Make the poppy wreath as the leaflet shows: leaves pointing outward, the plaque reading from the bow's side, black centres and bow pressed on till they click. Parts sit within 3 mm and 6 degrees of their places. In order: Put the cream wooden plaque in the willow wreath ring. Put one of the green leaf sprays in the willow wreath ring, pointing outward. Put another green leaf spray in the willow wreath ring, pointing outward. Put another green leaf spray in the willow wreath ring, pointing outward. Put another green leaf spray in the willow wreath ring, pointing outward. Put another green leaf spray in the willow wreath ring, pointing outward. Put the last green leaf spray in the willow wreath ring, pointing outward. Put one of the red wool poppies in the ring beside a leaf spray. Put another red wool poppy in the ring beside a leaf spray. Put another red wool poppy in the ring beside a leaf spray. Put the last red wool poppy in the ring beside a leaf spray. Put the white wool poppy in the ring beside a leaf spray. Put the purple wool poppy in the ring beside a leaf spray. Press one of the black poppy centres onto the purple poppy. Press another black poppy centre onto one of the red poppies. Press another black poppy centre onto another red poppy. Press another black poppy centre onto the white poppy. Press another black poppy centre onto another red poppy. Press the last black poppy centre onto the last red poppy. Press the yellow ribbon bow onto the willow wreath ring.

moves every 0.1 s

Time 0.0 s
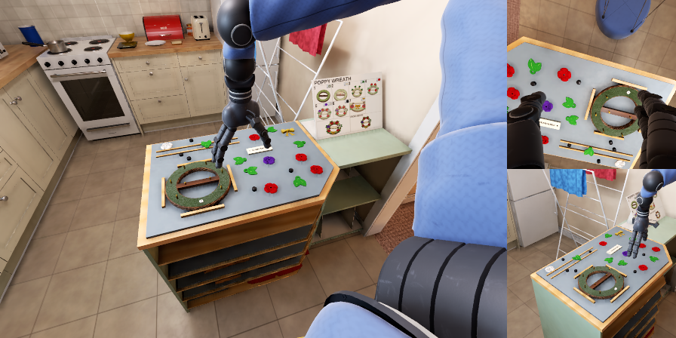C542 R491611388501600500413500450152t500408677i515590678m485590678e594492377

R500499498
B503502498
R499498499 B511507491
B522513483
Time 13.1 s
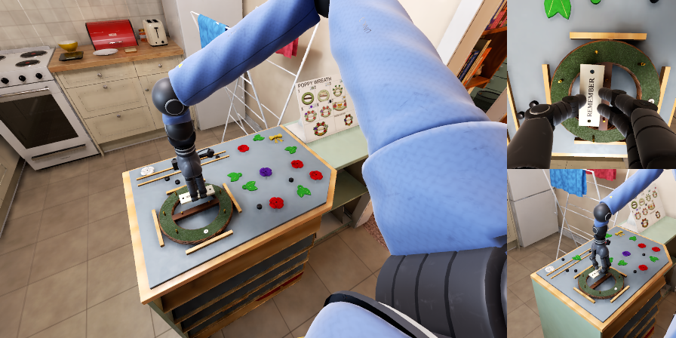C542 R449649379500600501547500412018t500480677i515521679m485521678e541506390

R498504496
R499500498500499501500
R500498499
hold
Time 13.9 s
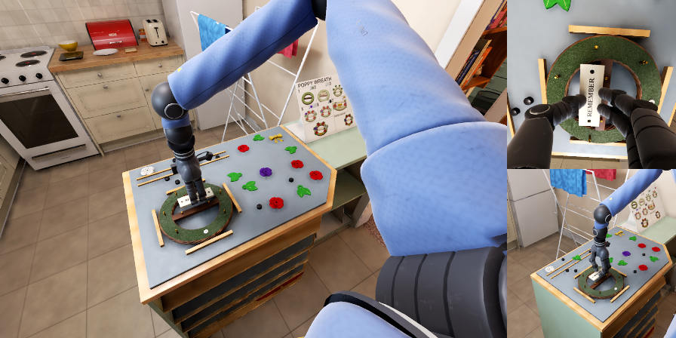C542 R448651377500600500549501413018t500480677i515521679m485521678e540507391

R500499493
R500499493500500499500
R500499493
R500500493
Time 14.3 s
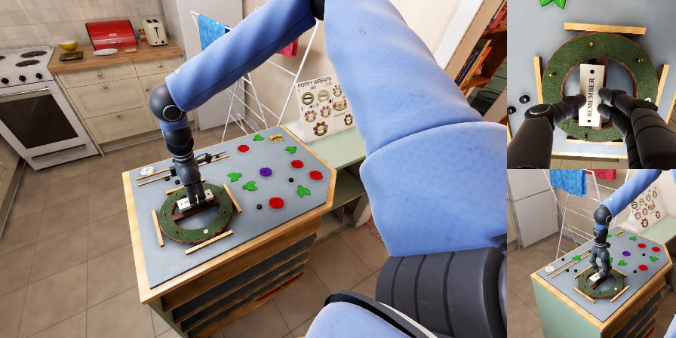C542 R448651374500600500549500413018t500480677i515521679m485521678e539507391

R500500493
R500499494
R500499494
R500500493
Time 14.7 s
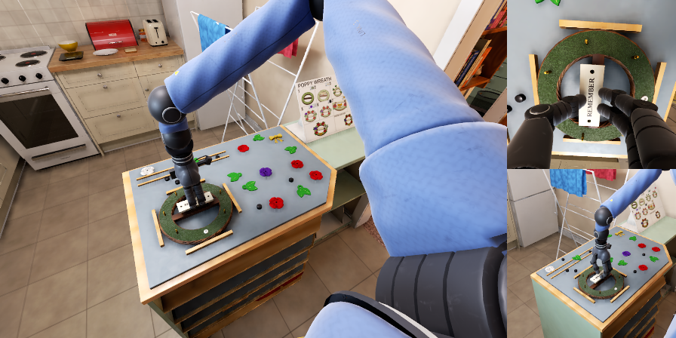C542 R448651372500600500549500413018t500480677i515521679m485521678e538507391

R500500493
R500500493499500499500
R500501494
R499503496
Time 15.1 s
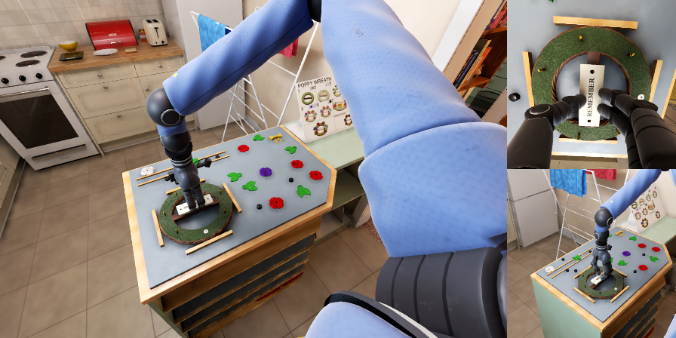C542 R449652370501600500549499413018t500480677i515521679m485521678e537508391

R499504497
R500504498e498503501
R500504499
R500504499
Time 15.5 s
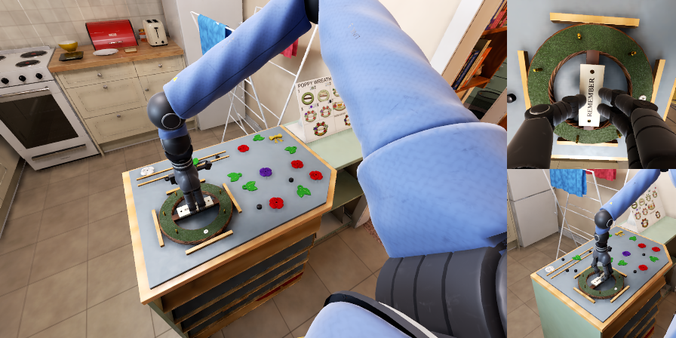C542 R449654369501600500549499413018t500480677i515521679m485521678e536509391

R500505498
R499503499
R499501499
R500499498
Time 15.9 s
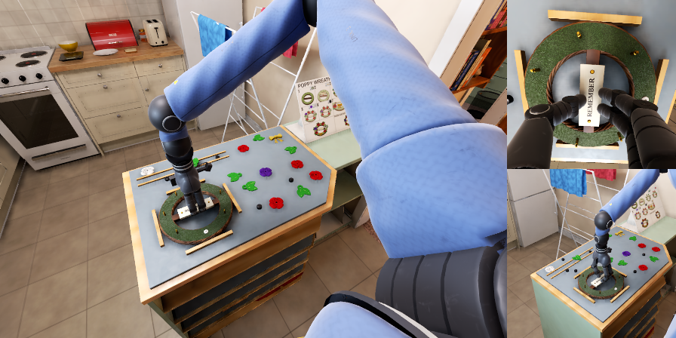C542 R448656369501600500549499413018t500480677i515521679m485521678e536510392

hold
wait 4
R499498499t500514494i500489496m500490496
Rt500503497i500498498m500499498
R499497499t500488499i500511499m500511499
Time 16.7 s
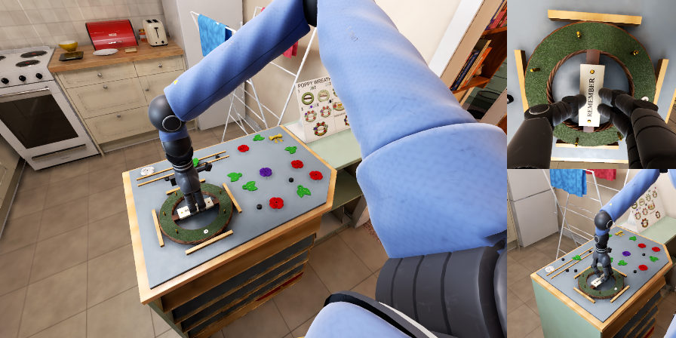C542 R448656369501600499549499413019t500480676i515521678m485522678e536510391

R500496499t500481500i500517500m500517500
R501494500t500480501i500517500m500517501
R504491502501501500500t500489500i500510500m500510500
R516492509501503500500t500496500m500503500
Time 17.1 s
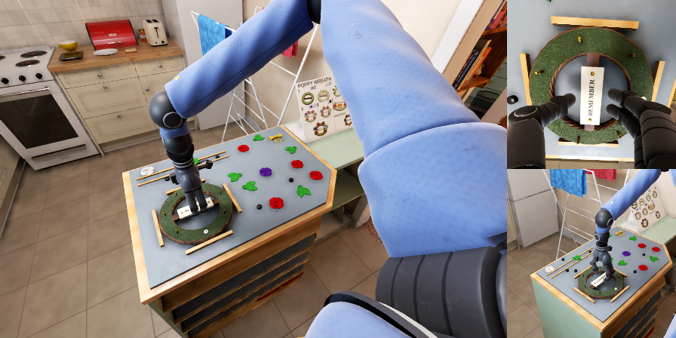C542 R450653371501600500548500412054t500461677i515538678m485538678e538509391

R530495517500505500500
R541498525500507500500e548503502
R547498531500508500500e552501499
R549499532500509500500e555505498
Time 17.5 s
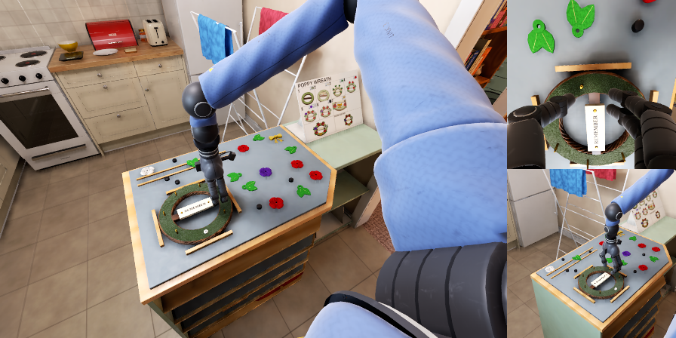C542 R466653381501600500540500408055t500460677i515538678m485538678e557509391

R550500531500509500500e555507496
R550502531501508500500e552508494
R547503530501508500500
R541505526500507500500e546523495
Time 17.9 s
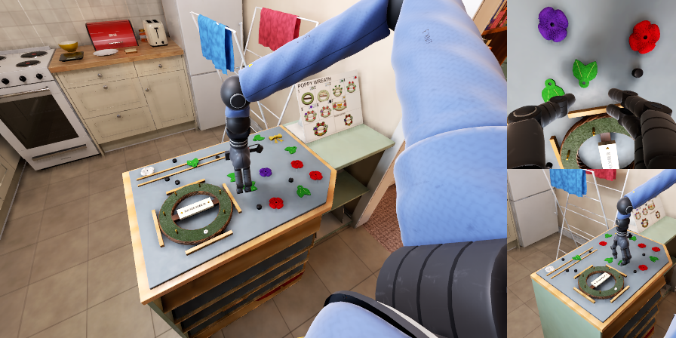C542 R487654396500600500527500404055t500460677i515538678m485538678e581512389

R533507520500505499500e541533498
R521507512501503499500e526530500
R510505506501502499500e513520501
R503502501
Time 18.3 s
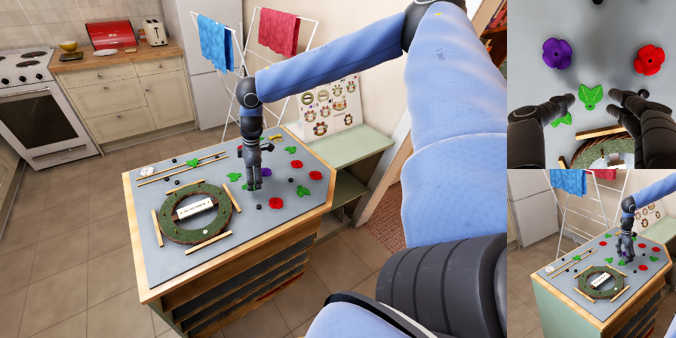C542 R497658402500600499522499402055t500460677i515538678m485538678e593523388

hold
hold
R499505499500499500500t500504500i500496500m500496500e503514502
R500511500t500505500i500495500m500495500e506524503
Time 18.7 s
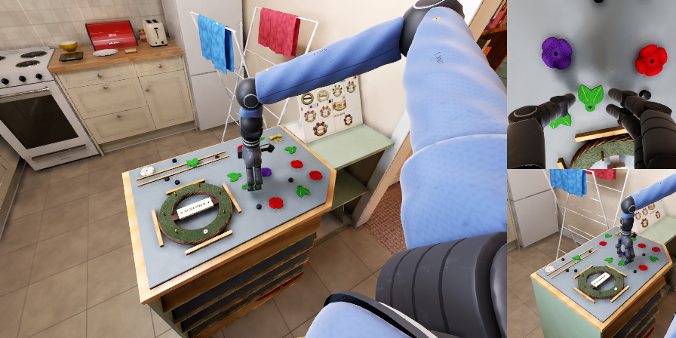C542 R498659403500600499523499403052t500462677i515537678m485536678e594525389

R500512500500499500500t500505500i500495500e504520503
R499509499t500505500i500495500m500495500
R499505498t500505500i500495500m500495500
Rt500505500i500495500m500495500
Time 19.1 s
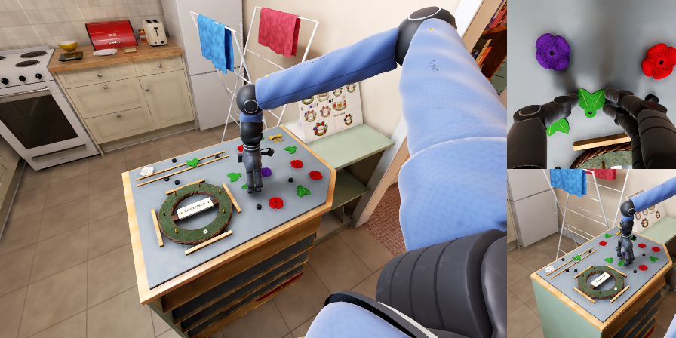C542 R497663403500600500523499403040t500468677i515531678m485530678e595531390

Rt500505500i500495500m500495500
R500499499t500505500i500495500m500495500
Rt500505500i500495500m500495500
Rt500505500i500495500m500495500
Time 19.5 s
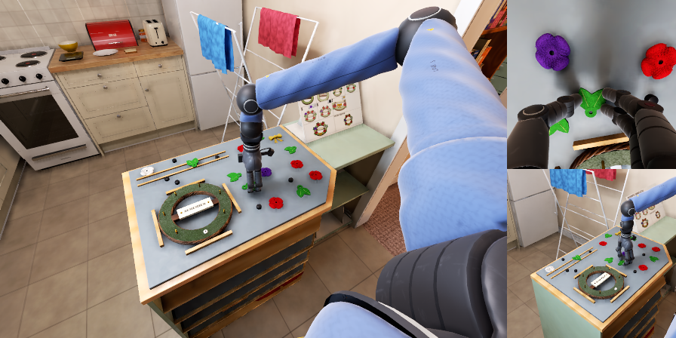C542 R497663403500600499523500403031t500473677i515527678m485527678e595531390

Rt500505500i500494500m500495500
Rt500505500i500500499m500500499
R499499499t500503499i500497499m500497499
R499495499t500507497i500494498m500494498
R499488498t500511495i500490497m500490497
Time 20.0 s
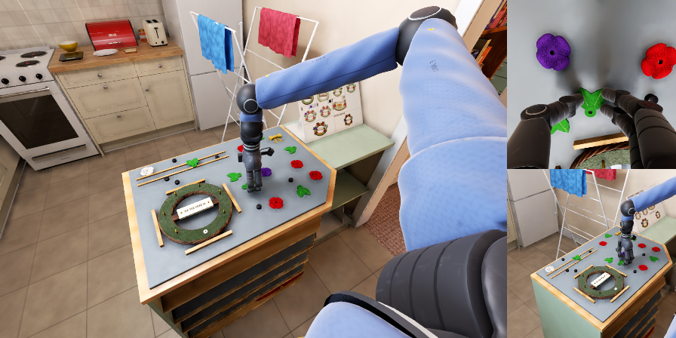C542 R497662403500600500523500403028t500475677i515526678m485526678e595531390

R494478495501496500500t500512495i500489497m500489497
R487472491501490500500t500512496
R475473483500481499500e481481503
R464479476500474499500e467483507
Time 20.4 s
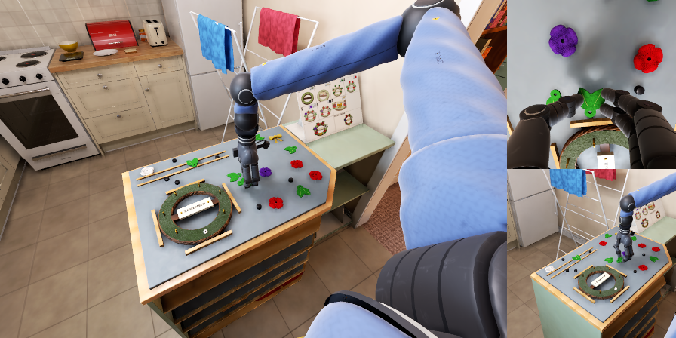C542 R491652399500600500539500408028t500475677i515526678m485526678e590524390

R464487477500475499500e467488507
R471495480499479500500e473495506
R481500487499486500500e483498504
R490501492500493500500
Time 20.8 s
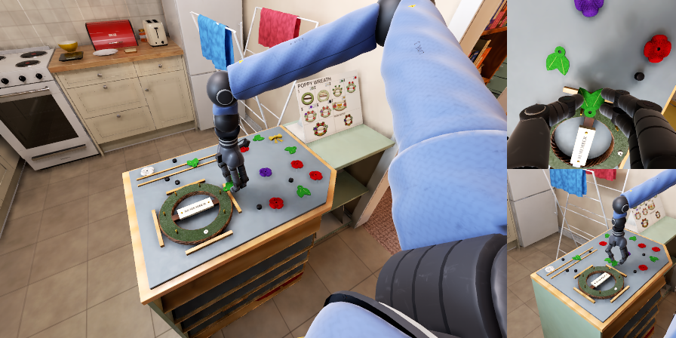C542 R479650391501600500566500424028t500475677i515526678m485526678e578520392

R496500496
R499499498500500501500
hold
hold
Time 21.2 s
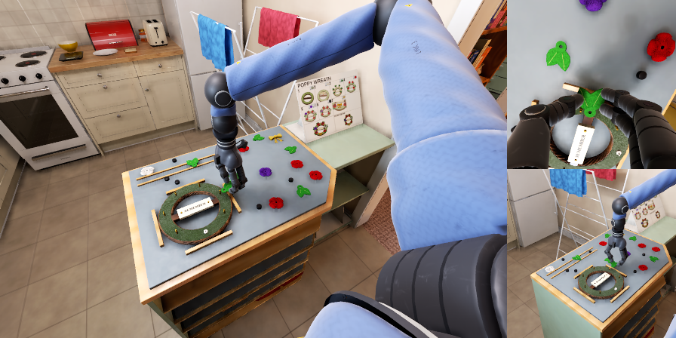C542 R478650390500600500567500426028t500475677i515525678m485526678e577520392

R499498499
R497499500
R495499501
R495499501
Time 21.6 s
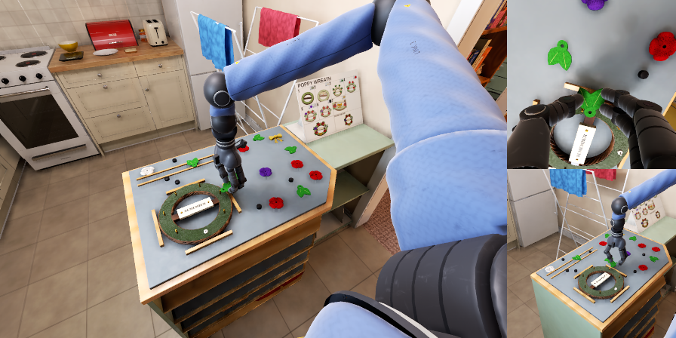C542 R477650391500600500567500426028t500475677i515525678m485526678e576520393

R495499501501500500500
R495500501
R494500501501501500500
R494500501
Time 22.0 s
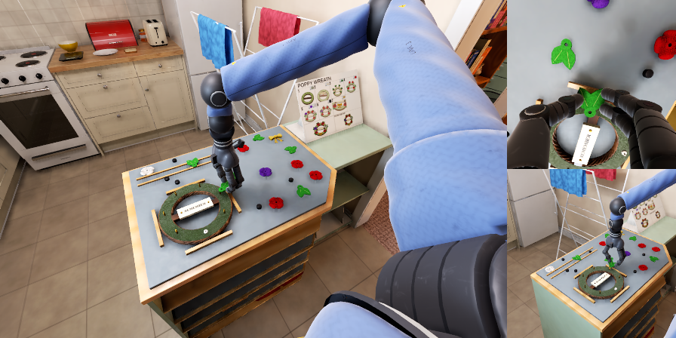C542 R475651392500600501566501425028t500475677i515525678m485526678e574520393

R495500501
R496500500
R498501499
R499503499
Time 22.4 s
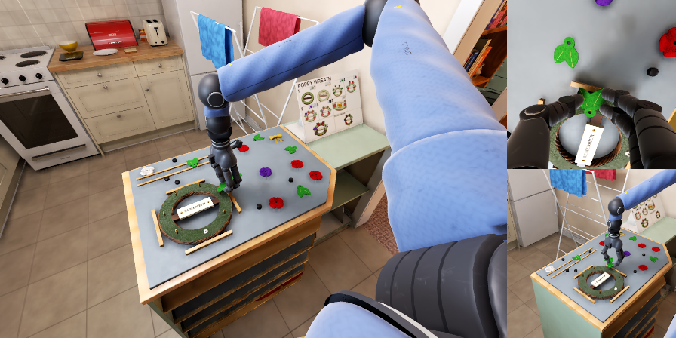C542 R474651392500600501566501425028t500475677i515525678m485526678e572521393

R500504499
R500504499
R499505499
R499505498
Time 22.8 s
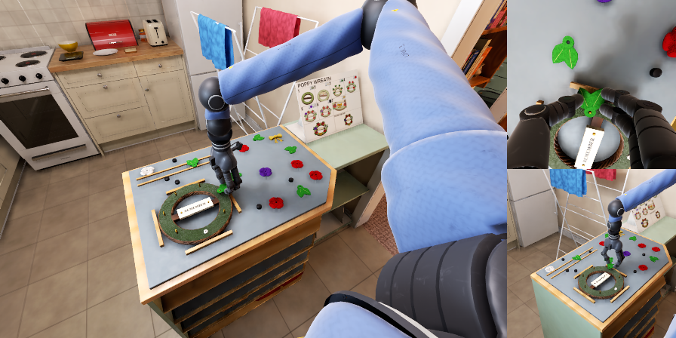C542 R473654392500600501566501425028t500475677i515525678m485526678e572523394

R500504498
R500504499
R500504499
R500503499
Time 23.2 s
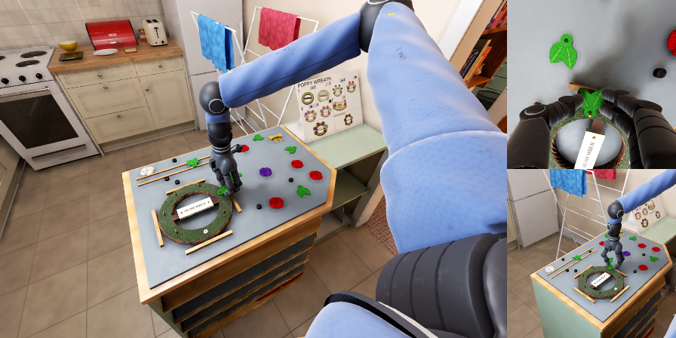C542 R474657392500600501566501425028t500475677i515525678m485526678e571524394

hold
hold
R499499498
Rt500510497i500493498m500493498
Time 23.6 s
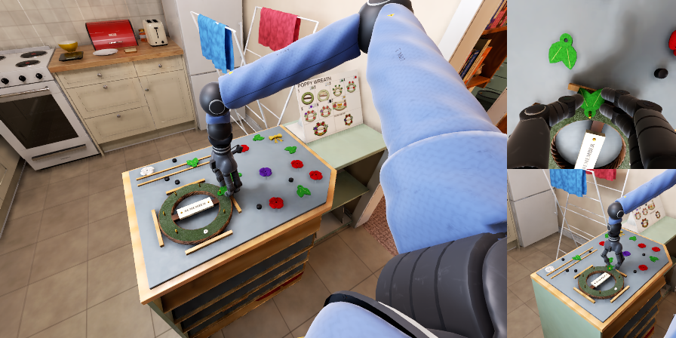C542 R473657392500600501566501425028t500475677i515525678m485526678e571525395

R500498499t500499499i500501499m500501499
R500497499t500489500i500510500m500510500
Rt500486500i500512500m500512500
R500494498t500487500i500512500m500512500
